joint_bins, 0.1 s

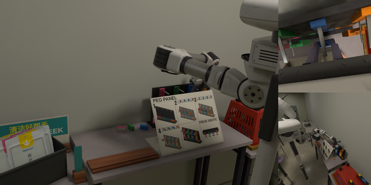R joints -13 97 99 106 110 74 -80, 710 -335 179, 39 -13 -91, -30 -96 0, 31. Torso joints 630. Base. Camera -145 892 702, 68 -65 -34, -68 -73 4

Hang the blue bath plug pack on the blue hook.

128 128 130 129 135 126 124 62 128 128 128 128
